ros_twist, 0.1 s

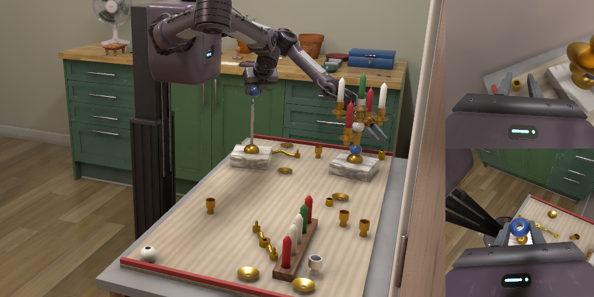R 286 34 285, -39 58 -71, 83 56 0, 40. L 719 257 94, 72 -47 -51, -54 -84 1, 33. Base. Camera 835 -1698 729, -34 88 -34, 93 36 1

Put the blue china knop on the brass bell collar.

right_twist: {linear: {x: -0.004, y: -0.002, z: -0.003}, angular: {x: 0.03, y: 0.00, z: 0.02}}
right_gripper: {position: 0.030}
left_twist: {linear: {x: 0.027, y: -0.002, z: -0.051}, angular: {x: -0.02, y: -0.02, z: 0.18}}
left_gripper: {position: 0.033}
cmd_vel: {linear: {x: 0.000, y: 0.000}, angular: {z: 0.00}}
